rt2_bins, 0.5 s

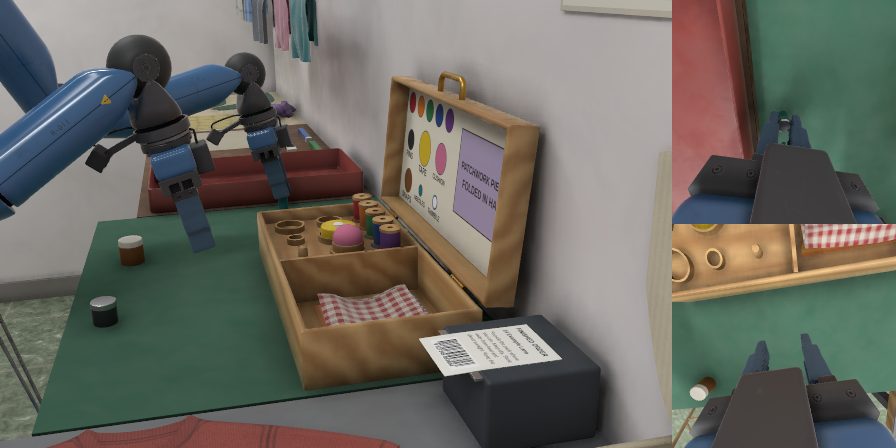R 445 -112 867, 24 1 -97, 6 -100 0, 47. L 599 307 802, 24 -5 -97, -21 -98 0, 18. Base. Camera 453 -1056 1177, 17 94 -31, 98 -19 -3

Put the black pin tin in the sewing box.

0 50 122 102 128 131 133 128 128 128 128 128 128 128 255 128 128 128
